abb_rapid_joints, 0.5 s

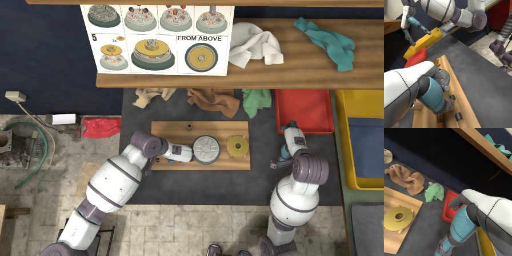R joints 46 -18 -17 123 -24 -110 4, 639 11 169, 0 0 -100, 100 0 0, 119, tips 21 -14 152, 30 130 154, 6 130 155. L joints 29 72 -13 112 102 -68 -61, 528 393 54, 0 0 -100, -19 98 0, 12, tips 21 -35 153, 23 -81 154, 9 -54 93. Torso joints 451. Base. Camera 369 321 1209, 25 5 -97, 19 -98 0
T_ROB_R: MoveAbsJ [45.9,-18.4,-17.0,123.4,-23.5,-109.7,3.5], vmax, fine, tool0;
T_ROB_R: g_MoveTo 119.0;
T_ROB_R: Set_thumb [21.3,-13.5,151.9];
T_ROB_R: Set_index [30.0,129.6,153.6];
T_ROB_R: Set_middle [5.7,130.2,154.5];
T_ROB_L: MoveAbsJ [29.4,72.2,-12.8,111.9,101.9,-68.0,-60.9], vmax, fine, tool0;
T_ROB_L: g_MoveTo 12.1;
T_ROB_L: Set_thumb [21.1,-34.9,153.1];
T_ROB_L: Set_index [23.3,-80.7,154.3];
T_ROB_L: Set_middle [8.5,-54.1,92.7];
Set_torso [450.9];
Set_base [0.0,0.0,0.0];

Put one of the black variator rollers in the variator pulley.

T_ROB_L: MoveAbsJ [29.2,71.1,-13.7,111.2,100.8,-67.6,-61.6], vmax, fine, tool0;
T_ROB_L: g_MoveTo 12.2;
T_ROB_L: Set_thumb [21.2,-34.7,153.1];
T_ROB_L: Set_index [23.2,-80.9,154.3];
T_ROB_L: Set_middle [8.5,-54.0,93.0];
